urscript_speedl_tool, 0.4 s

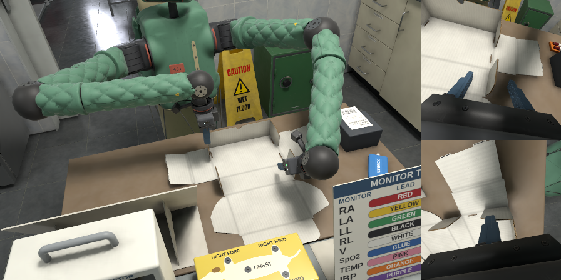R -74 749 839, 2 100 -9, -20 9 98, 0. L 198 781 738, -14 71 69, 98 0 21, 76. Base. Camera 832, -6 67 74, 100 8 0

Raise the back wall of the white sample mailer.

speedl(in_tool([0.000, 0.000, 0.000, 0.00, 0.00, 0.00]), a=5) # right
rq_move(255) # right
speedl(in_tool([-0.002, -0.007, 0.000, 0.01, 0.01, -0.01]), a=5) # left
rq_move(211) # left
set_base([0.000, 0.000, 0.000])
